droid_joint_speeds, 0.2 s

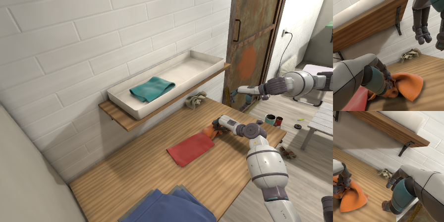R joints 57 62 -28 129 20 -81 72, 700 -360 128, 32 -3 -95, 86 -40 31, 44, tips 21 26 153, 30 90 155, 5 91 155. L joints 76 16 -64 102 -1 -56 63, 776 -208 49, 42 -35 -84, -82 25 -51, 0, tips 24 -52 151, 30 -72 154, 6 -66 152. Torso joints 374. Base. Camera 689 638 844, 36 -71 -61, -92 -37 -11

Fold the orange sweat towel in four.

[0.00, 0.00, 0.00, 0.00, 0.00, 0.00, 0.00, 0.63, 0.000, 0.000, 0.000, 0.000, 0.000, 0.000, 0.000, 0.000, 0.000, 0.02, 0.00, 0.01, 0.02, 0.06, -0.04, -0.02, 1.00, 0.000, 0.000, 0.000, 0.001, 0.005, -0.003, 0.000, 0.000, 0.000, 0.000, 0.000, 0.000, 0.00]
